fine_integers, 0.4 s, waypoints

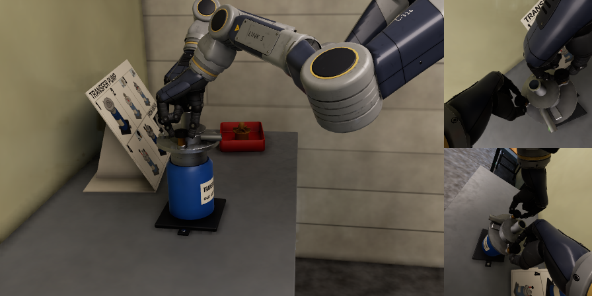R 599 -69 227, 0 0 -100, 36 93 0, 15, tips 16 24 125, 15 65 125, 6 44 74, -10 41 66, -21 39 59. L 606 40 226, 0 0 -100, -100 5 0, 14, tips 14 -24 125, 15 -64 126, 6 -43 74, -10 -41 66, -21 -40 59. Base. Camera 420 915 538, 11 -92 -37, -99 -10 -2
59892,-6850,22700,-5736,-30874,-43,1529,1556,2402,12450,1493,6484,12549,641,4377,7426,-954,4067,6576,-2109,3888,5946,60560,4015,22588,21616,-22774,24,1431,1430,-2434,12511,1514,-6416,12596,648,-4313,7409,-975,-4077,6571,-2111,-3952,5897,0,0,0

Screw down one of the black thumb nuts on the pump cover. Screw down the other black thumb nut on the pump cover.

59901,-6919,22555,-8154,-30297,10,0,1592,3739,12134,1671,5210,12180,641,4378,7176,-954,4067,6326,-2109,3888,5746,60588,4042,22478,19697,-24469,11,0,1648,-4523,11904,1766,-4750,11991,648,-4313,7159,-975,-4077,6321,-2111,-3952,5597,-8,-5,-2
